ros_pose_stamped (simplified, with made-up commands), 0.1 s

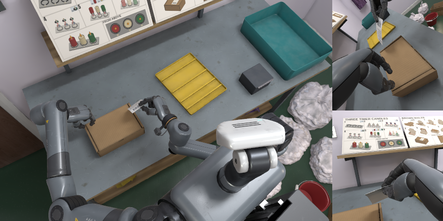R 498 -48 201, 72 39 -57, 67 -62 42, 0, tips 16 41 122, 24 50 124, 6 45 64, -14 43 56. L 601 177 147, 1 -1 -100, 13 99 -1, 7, tips 17 -30 124, 25 -63 125, 6 -44 75, -13 -40 67. Base. Camera 59 226 1189, 32 -30 -90, -64 -76 3
right_pose: {position: {x: 0.4981, y: -0.0479, z: 0.2009}, orientation: {x: 0.771, y: 0.437, z: 0.462, w: 0.008}}
right_gripper: {position: 0.0000}
right_thumb: {thumb_x: 0.0156, thumb_y: 0.0414, thumb_z: 0.1225}
right_index: {index_x: 0.0237, index_y: 0.0498, index_z: 0.1240}
right_middle: {middle_x: 0.0056, middle_y: 0.0450, middle_z: 0.0637}
right_ring: {ring_x: -0.0135, ring_y: 0.0425, ring_z: 0.0562}
left_pose: {position: {x: 0.6010, y: 0.1770, z: 0.1475}, orientation: {x: 0.063, y: 0.998, z: -0.004, w: 0.005}}
left_gripper: {position: 0.0075}
left_thumb: {thumb_x: 0.0168, thumb_y: -0.0297, thumb_z: 0.1237}
left_index: {index_x: 0.0250, index_y: -0.0633, index_z: 0.1248}
left_middle: {middle_x: 0.0056, middle_y: -0.0439, middle_z: 0.0752}
left_ring: {ring_x: -0.0131, ring_y: -0.0404, ring_z: 0.0671}
base: {forward: 0.0000, left: 0.0000, turn_left: 0.000}

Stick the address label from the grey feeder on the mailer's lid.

right_pose: {position: {x: 0.5213, y: 0.0125, z: 0.1949}, orientation: {x: 0.765, y: 0.441, z: 0.469, w: 0.010}}
right_thumb: {thumb_x: 0.0189, thumb_y: 0.0519, thumb_z: 0.1188}
right_index: {index_x: 0.0228, index_y: 0.0399, index_z: 0.1198}
right_middle: {middle_x: 0.0056, middle_y: 0.0451, middle_z: 0.0642}
right_ring: {ring_x: -0.0135, ring_y: 0.0426, ring_z: 0.0566}
left_pose: {position: {x: 0.6014, y: 0.1764, z: 0.1469}, orientation: {x: 0.063, y: 0.998, z: -0.004, w: 0.004}}
left_gripper: {position: 0.0079}
left_thumb: {thumb_x: 0.0162, thumb_y: -0.0291, thumb_z: 0.1238}
left_index: {index_x: 0.0247, index_y: -0.0635, index_z: 0.1249}
left_middle: {middle_x: 0.0056, middle_y: -0.0438, middle_z: 0.0752}
left_ring: {ring_x: -0.0132, ring_y: -0.0397, ring_z: 0.0669}
base: {forward: 0.0000, left: 0.0000, turn_left: 0.001}
